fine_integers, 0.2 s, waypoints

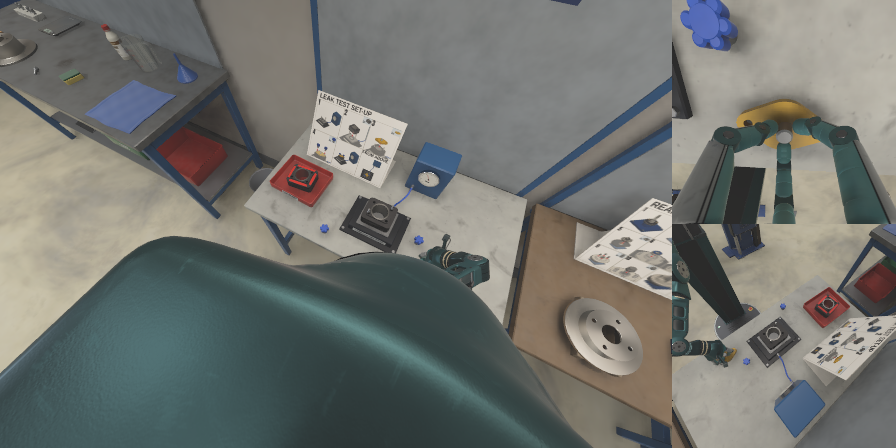R 455 -156 38, 0 0 -100, -37 -93 0, 22, tips 0 -17 153, 18 10 152, -18 10 153. Base. Camera 82 32 903, 36 23 -90, 53 -85 0
45533,-15606,3816,-30820,5953,45,2240,0,-1740,15289,1805,1042,15234,-1755,1013,15265,0,0,0

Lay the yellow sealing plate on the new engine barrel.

45529,-15592,3607,-30822,5961,18,1352,0,-1533,15281,1405,842,15234,-1255,713,15265,8,0,-2
